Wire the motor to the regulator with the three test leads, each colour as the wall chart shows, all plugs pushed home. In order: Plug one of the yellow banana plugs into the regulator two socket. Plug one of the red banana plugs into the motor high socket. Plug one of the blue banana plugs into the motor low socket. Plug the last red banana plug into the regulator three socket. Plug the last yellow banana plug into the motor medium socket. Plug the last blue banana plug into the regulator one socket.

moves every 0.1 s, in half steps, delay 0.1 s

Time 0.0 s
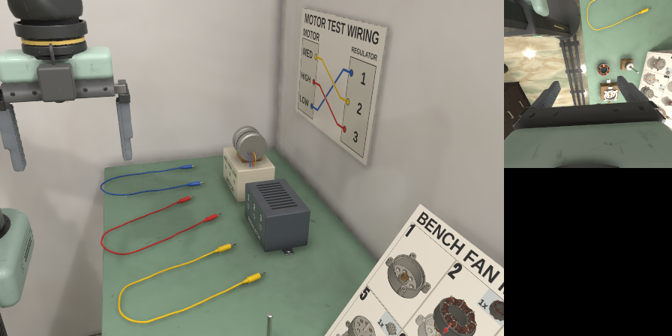C525 R447553366500600500595500530110e359492389

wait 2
R503498506500502498500
R506494515499502496500
R509488523501504492500
R515486532501506490500
R518486542500508488500
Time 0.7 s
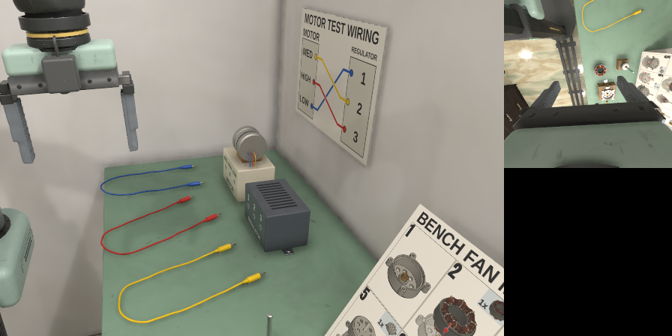C525 R449551370505600500596495527110e358492391

R524486551500510486500e492488540
R527486559500510486500e495486547
R532492566502512486500e497486549
R537500571504514485500e502486552
R538510577504514485500e508488555
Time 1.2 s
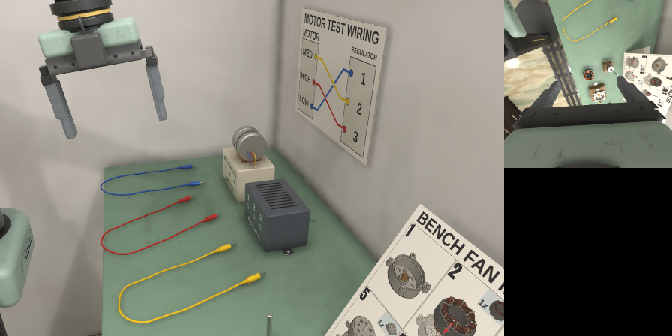C525 R457548388519598499597481515110e357487406

R540520581506516487500e515490559
R542532581509518491500e524494557
R544546579511520492500e532496552
R543558577511520494500e537498547
R539570571514522496500
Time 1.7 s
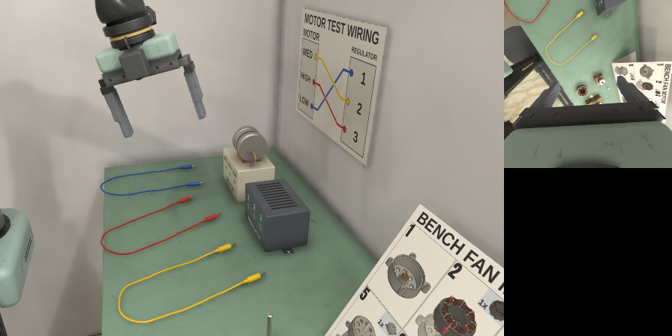C525 R469559411528596503596472496110e365486421

R536578566516524498500
R531584558516526502500e553508529
R526588551519528503500e555510516
R521600545521532505500e560512509
R516592542519528505500e555512504
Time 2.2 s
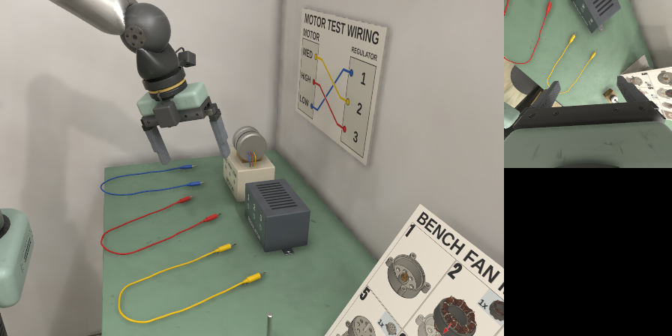C525 R477580425528595510592476470110e376487428

R507580533519526505500e548512497
R504574528517526506500e546512493
R501566524515524506500e539512490
R497556521515522506500e533512489
R498544514513518504500e529510488
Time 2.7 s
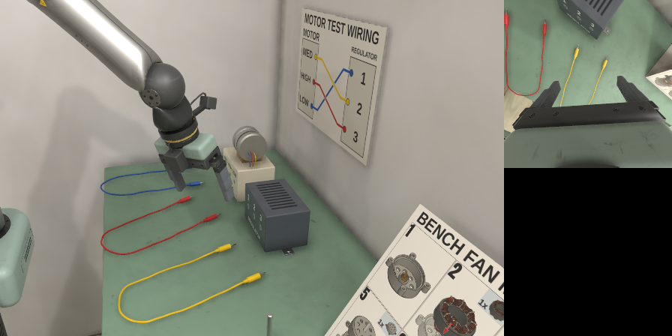C525 R478601433526595518583488445110e390491427

R498536512509516505500e523508489
R497526508507512503500
R499516504504506501500
R498508502502502500500
hold
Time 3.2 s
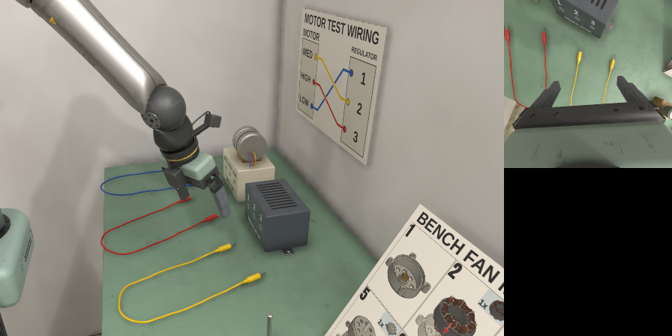C525 R478609435525594522576495435110e396493425

hold
hold
R506516513502506500486
R512534529504514499463
R518548542506518499500
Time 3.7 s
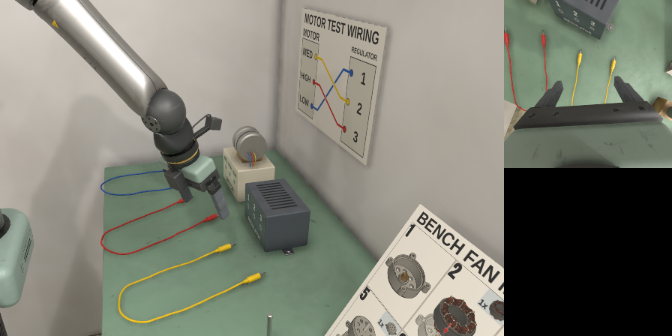C525 R479613439527594522573495431073e399494426

R521556547508520497480
R523560549508522497500
R523556545508522497488
R518546538508518497500
R512536529506512497495
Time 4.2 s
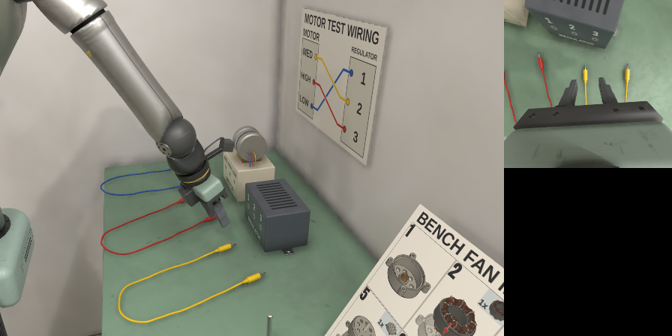C525 R485628451534591523558499418041e412502428

R509524519504508497500
R506514513502506500500
hold
hold
hold
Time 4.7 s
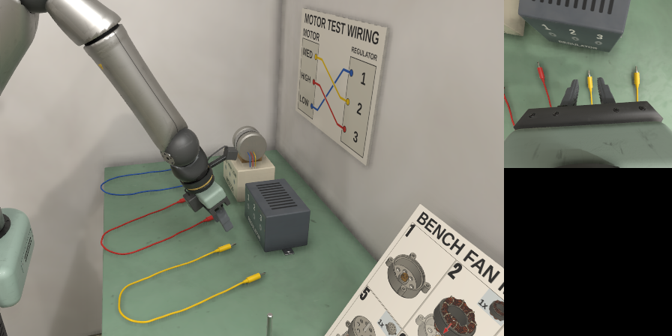C525 R486632454535591523554500416036e415504428

hold
hold
R500528498
R499554494
R501562494
R499554496
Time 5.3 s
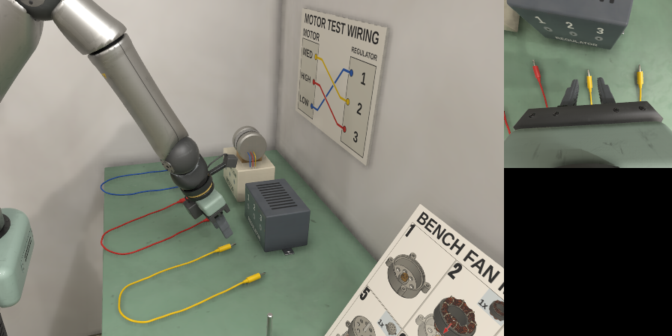C525 R486638453535591523554500416036e420508424

R500542498
R500528500
R500512500
hold
R500500500
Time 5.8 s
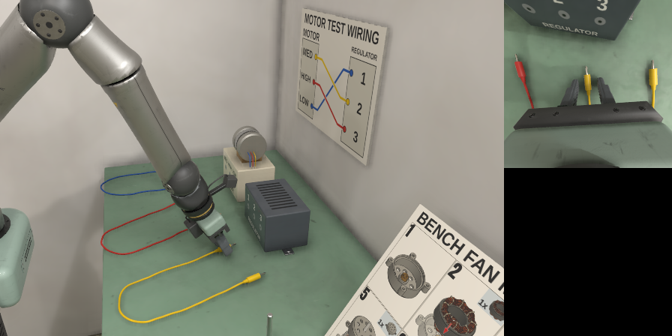C525 R486648453535591523554500416036e428516416

R500500500500500498464
R500500500
R500500500500500500500
hold
hold
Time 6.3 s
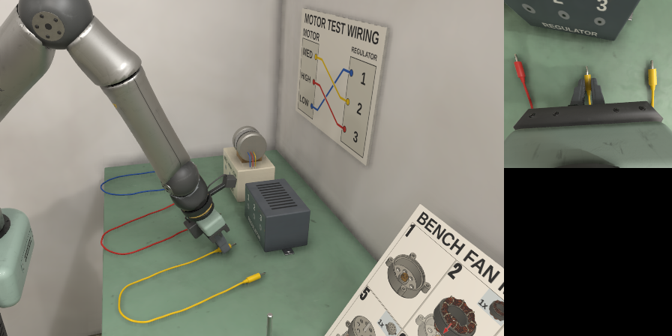C525 R486648453536591523554500416011e428516416

hold
R502478502
R503458506
R507454519500508500500
R515462532500518500500
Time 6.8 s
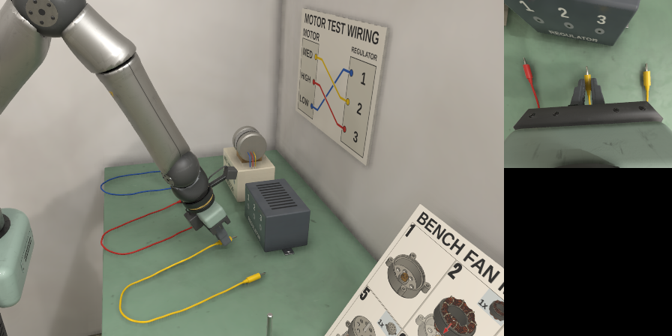C525 R487641455536590522552500415011e423510423

R522476543500524500500
R523488545500526500500
R520496542500524500500
R517498534498518500500
R511498523498512500500
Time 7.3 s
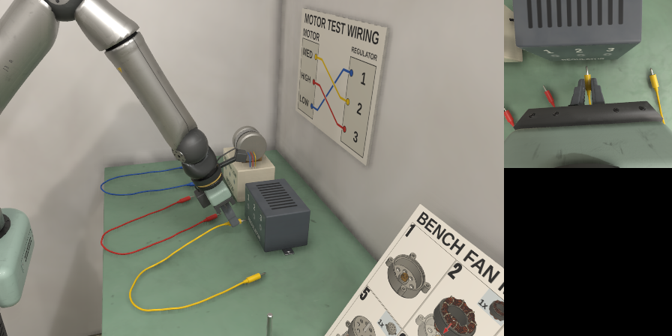C525 R492637465540591515534501406011e419509444

R506498513500508498500
R503498506
hold
hold
hold
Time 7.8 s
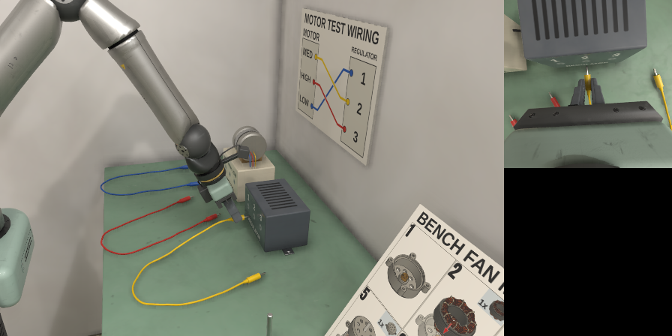C525 R493637468541590512529500404011e417510453

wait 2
R504502501
R511502505
R513502504
R513500504
R517498506
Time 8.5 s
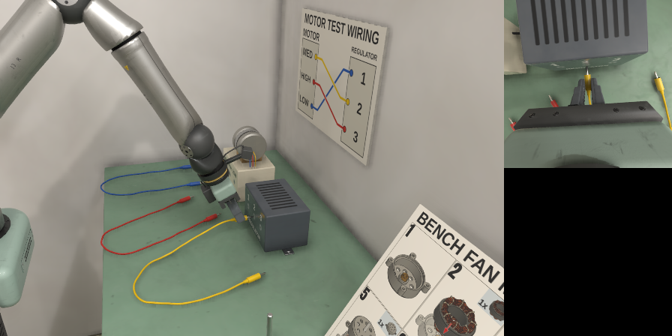C525 R496637469541590512529500404011e418512454

R517500506
R519500505
R521500505
R517500506
R519498505
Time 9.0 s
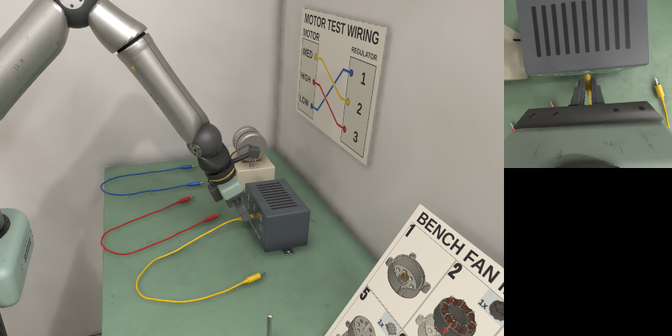C525 R499637470540591512529500404011e418514458

hold
hold
R504498501
R498498498
R496498499
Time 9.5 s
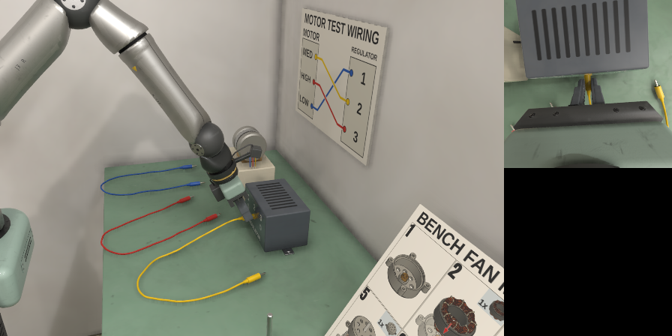C525 R500637470540591512529500404011e418514459

hold
hold
R496500499500500500519
hold
hold
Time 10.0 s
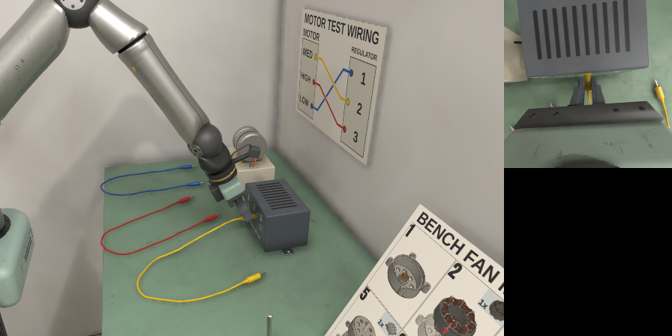C525 R499637470541590513529500404030e419514457

hold
hold
hold
R488474500
R474452504500498502504
R450460530500490502500
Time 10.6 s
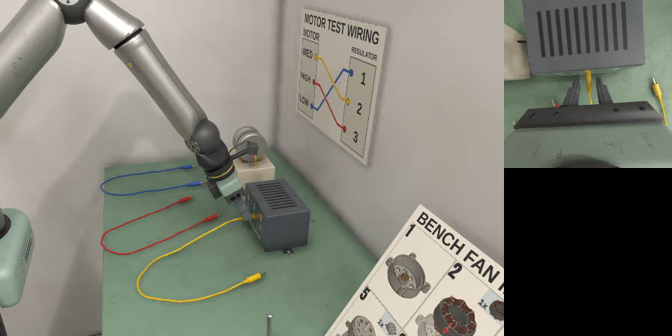C525 R496632470541590513530500405033e414510457

R431484556500480500500
R423498570500476500500
R422504574500476500500
R422506578498476500500
R420506576498476500500
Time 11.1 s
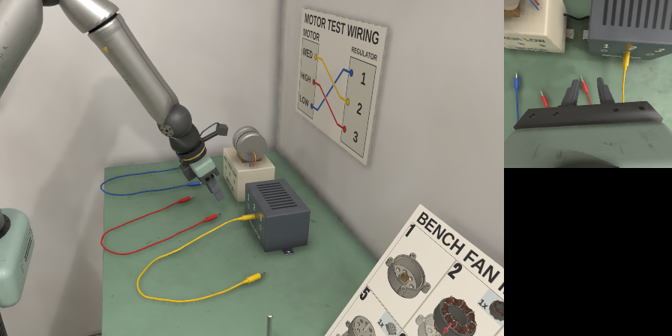C525 R478630487538590520547500412034e406504457

R422506574500478500500
R427506569500478502505
R438506560500480502500
R452504547500486500500
R468502531500490500497
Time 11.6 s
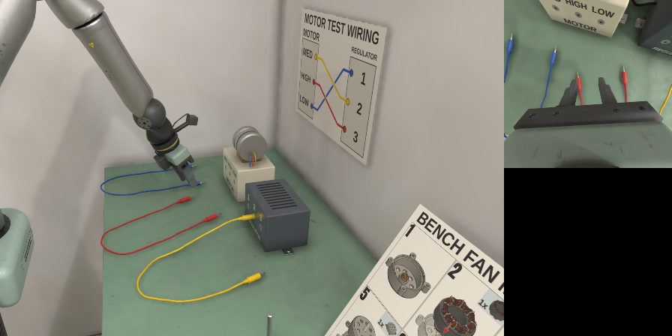C525 R459632505533591527564500423039e400502461

R481500519
R493500507
hold
hold
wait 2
R500528500
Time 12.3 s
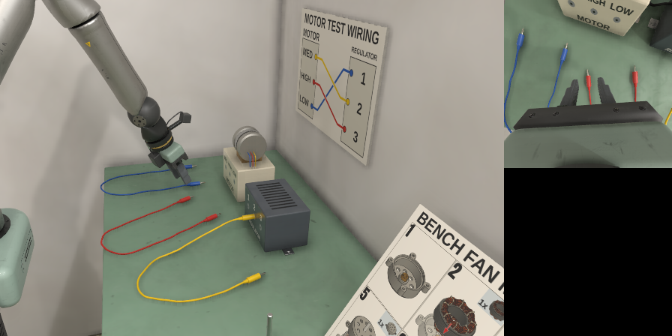C525 R455632509532591528567500425036e398502463

R500554500
R502562500
R498554500e573540475
R498542500e557532478
R502528500e535522489
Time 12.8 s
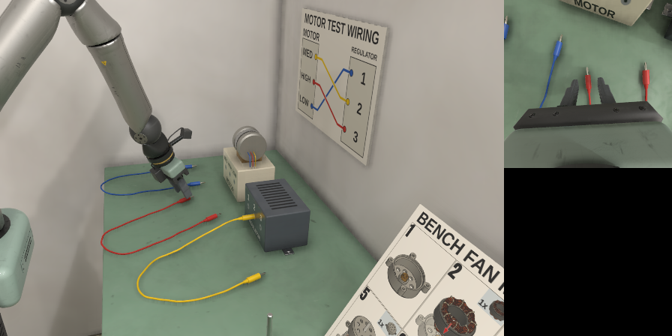C525 R455645509532591527566499425036e415512458

R500512502502498500500e518512495
R500504500e506504497
Re502500498
R498500500500500500464
hold
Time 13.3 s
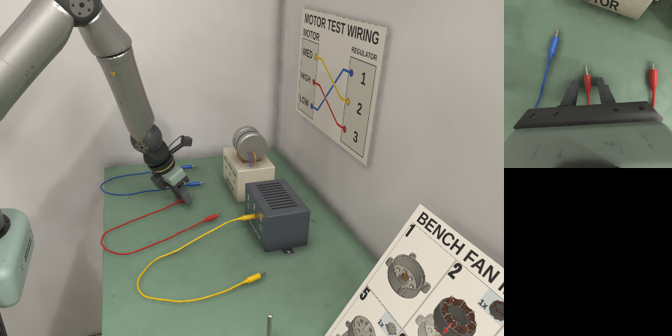C525 R455648509532590529567500426036e418513458

R500500500
hold
hold
hold
R502478502
R507456505500502500500
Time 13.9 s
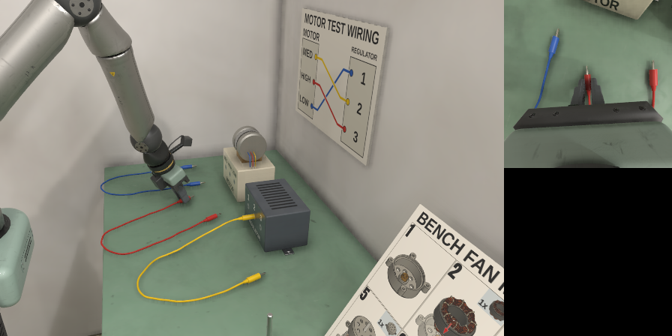C525 R455646509532590529567500426011e416512458

R518456512498510500500
R529466522498518500500
R537478533500526500500
R546488536500530500500
R550494539500530498500
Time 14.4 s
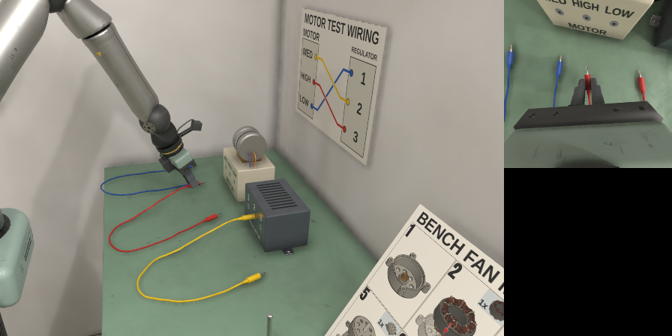C525 R462638515535591523555501416011e399509473

R552496539500530498500
R545498534500528498500
R537498529500522498500
R527498518500514498500
R518498512500510500500
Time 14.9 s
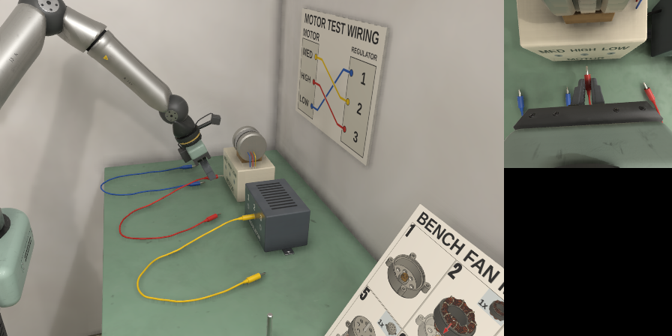C525 R475637524540591513532500405011e384525499

hold
R502500502
hold
hold
hold
R500500500500500498500
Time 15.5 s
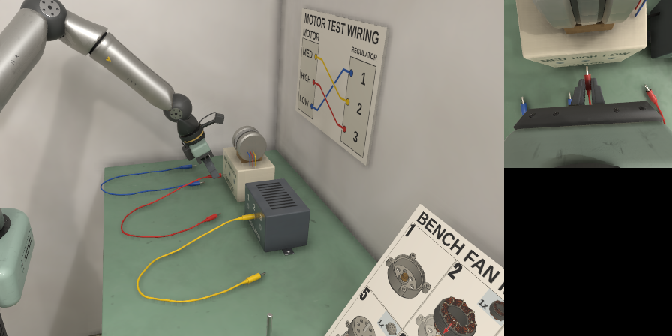C525 R476637525540591513530500405011e384527500

R505500503502500498500
R511500506501500496500
R515500506
R513500504
R515500504
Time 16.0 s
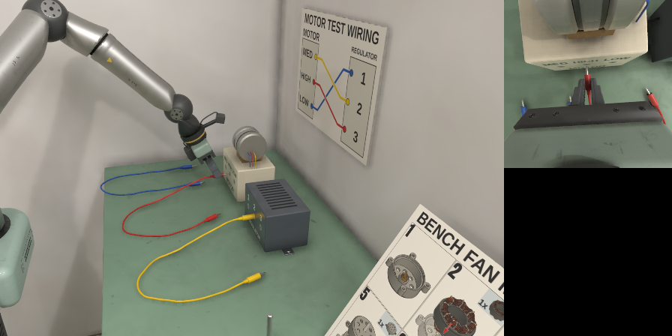C525 R478637526542590513530500405011e384528500

R517500506
R519498505
R521500505
R519500505
R519500505
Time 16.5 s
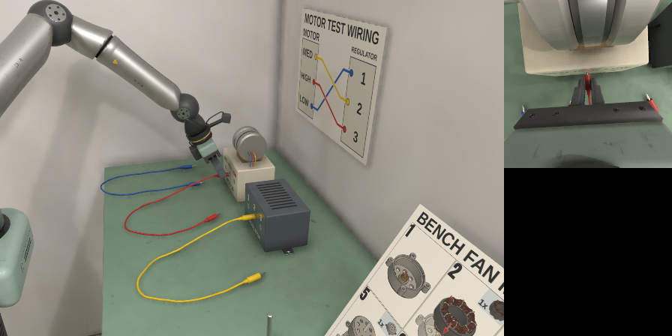C525 R481637527541590513530500405011e387531501

hold
R513500504
hold
hold
R504500501
R498500498
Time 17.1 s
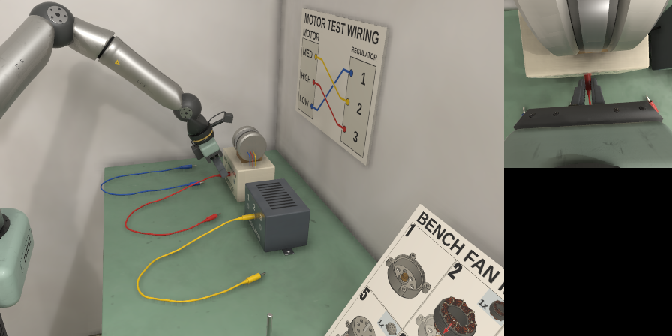C525 R482637527541590513530500405011e387531501

R496500499
hold
hold
R496498499500502500519
hold
hold
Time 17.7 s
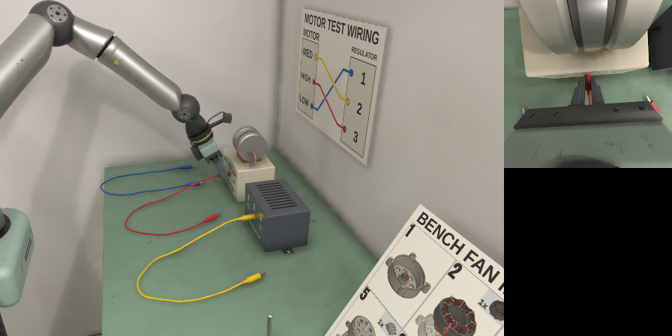C525 R482637527543589513529500404012e387530501

hold
R500502500
hold
hold
hold
R488476498
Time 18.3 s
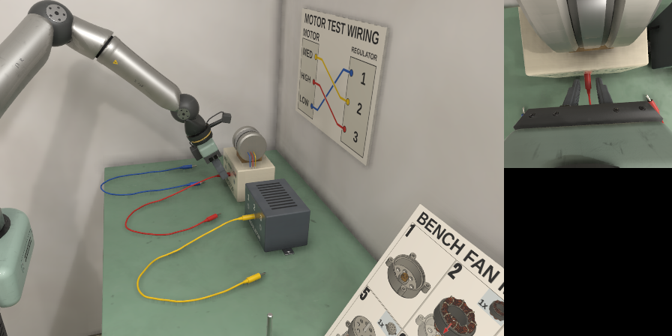C525 R482637527543589513529500404030e387530501

R469458498500498500503
R441468511500498502500
R424490521499498504500
R425500525
R438504519498498502503
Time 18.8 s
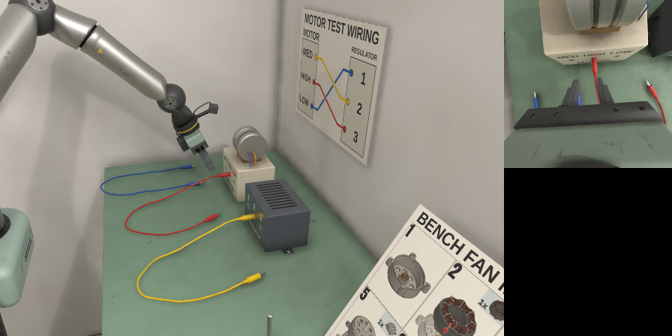C525 R468631530541590513531500405033e373523500

R458506514
R473504510
hold
R496500501
hold
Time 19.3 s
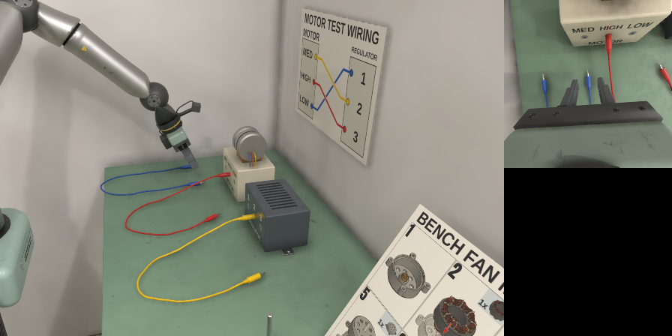C525 R459632533540591513531500405036e368523501

hold
hold
R500528500
R500554500
R500562500500498500500
R500556498
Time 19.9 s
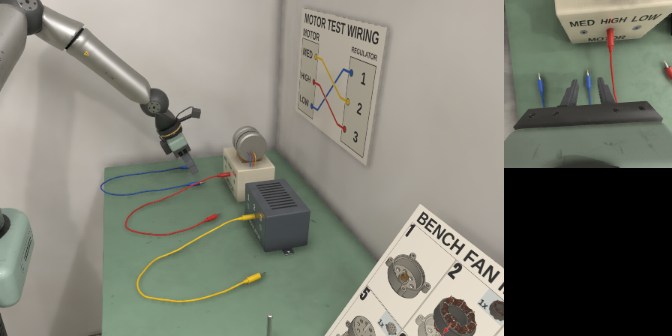C525 R459639533540591513531500405036e373526502

R500544498
R500530500
hold
R500502500
hold
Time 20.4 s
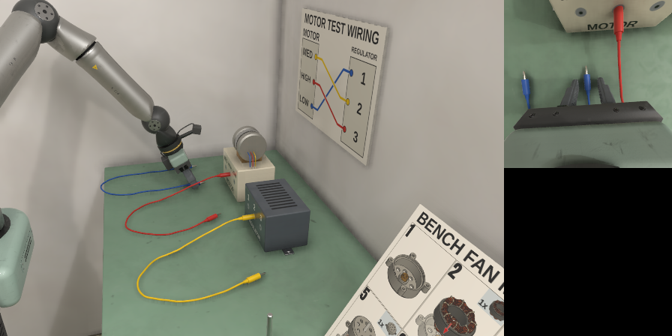C525 R459648533540591514532500405036e377529503

R500500500500500500464
R500500500
hold
hold
hold
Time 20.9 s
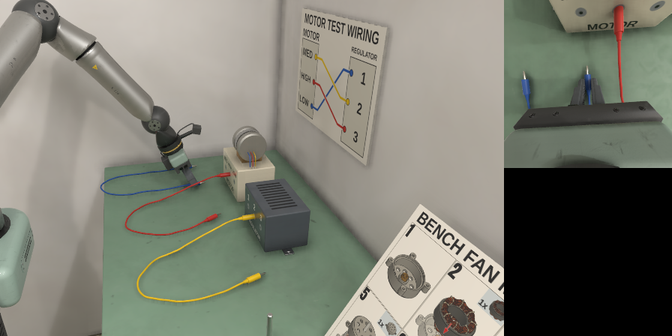C525 R459648533540591514532500405011e377529503

hold
R500474500
R502446500
R505424495e462472487
R514420486
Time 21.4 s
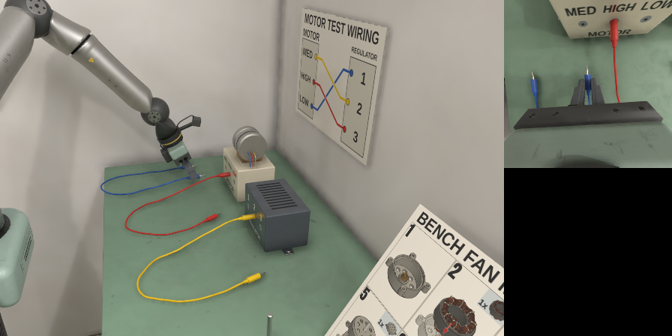C525 R460638532540591514532500405011e372524501

R537444464500502500500
R562478442
R573498433500502500500
R567504436500504500500
R549518450
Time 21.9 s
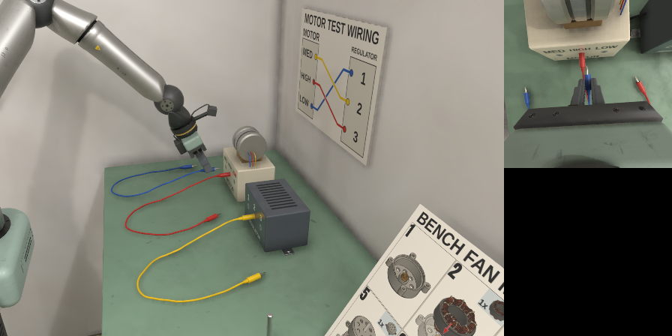C525 R475631518540591513530500405011e384519494

R534530467
R518530483
R505524495
hold
R500502500
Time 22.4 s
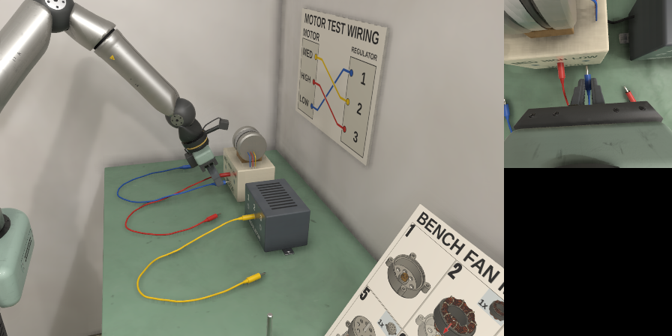C525 R479637513540591512530500405011e392521492

hold
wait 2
R504500501
R511500505500500498500
R513500506
R515500506
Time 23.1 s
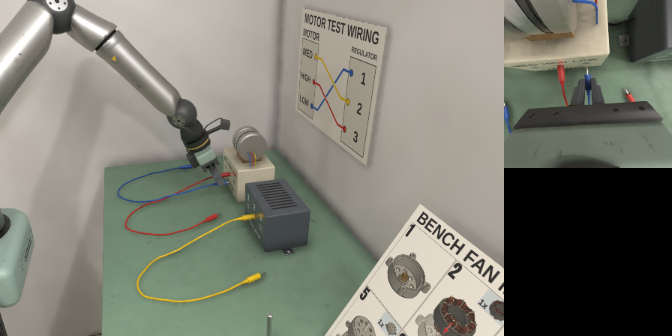C525 R481637514541590512530500404011e392522493

R517500504e505512507
R517500504e505512507
R519498505e507510505
R521498505502500498500e509510505
R519498505e507508503
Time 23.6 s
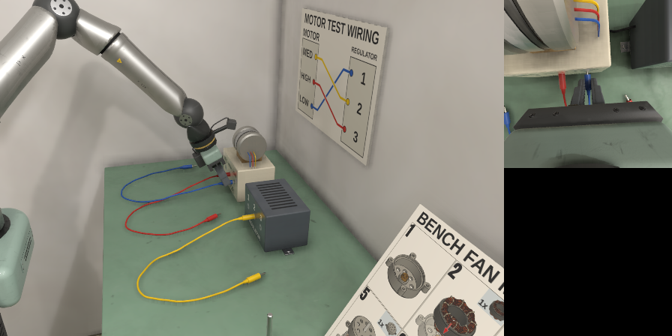C525 R485637515540591512530500405011e394525494

R519498505e506508501
Re506504499
R513498504
hold
hold
R504498501
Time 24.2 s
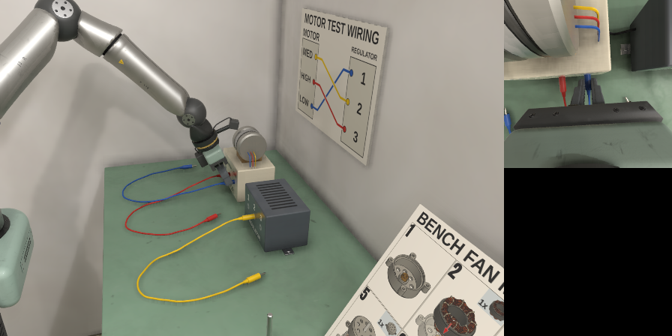C525 R486637515540591512530500405011e394526495

R498498498
R496498499
hold
hold
R496500499500500500519
hold
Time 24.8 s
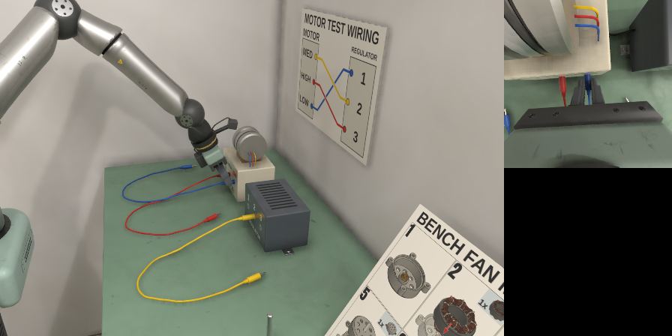C525 R486637515542590513530500405011e394525494

hold
hold
R500500500
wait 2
R491476495
R482456486500498500504
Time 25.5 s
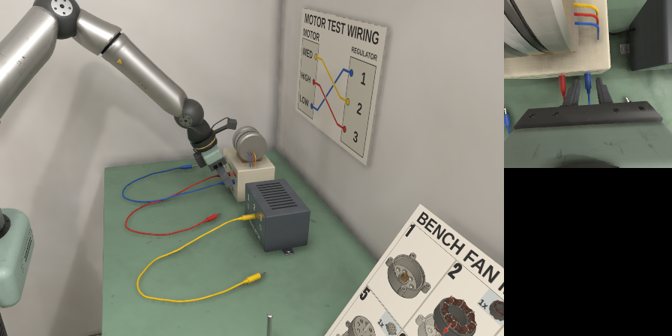C525 R485635515541590513530500405030e393523493

R479464467500488500500
R482484446498476502500
R484496434498468502500
R484504432500466502500
R486506431500468502500
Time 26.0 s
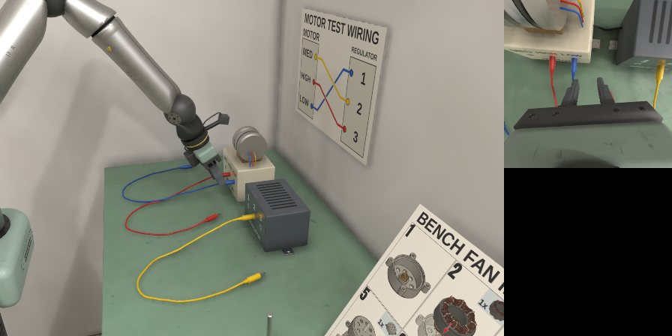C525 R479631501537590521550500414034e401509472

R484504434500468500500
R486504445500472500504
R491504455500478500500
R494502471500486500500
R495502482500492502497
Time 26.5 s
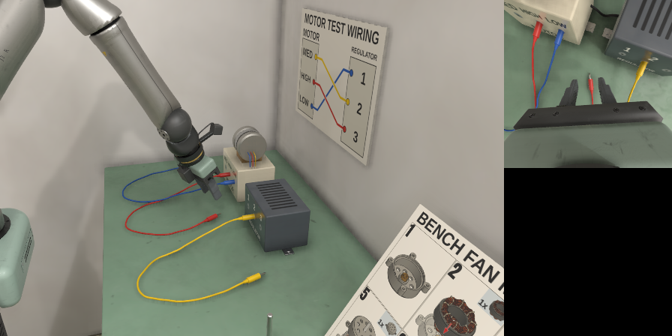C525 R476631487531590529569500427038e409504451

R497502494
hold
hold
hold
hold
R500528498
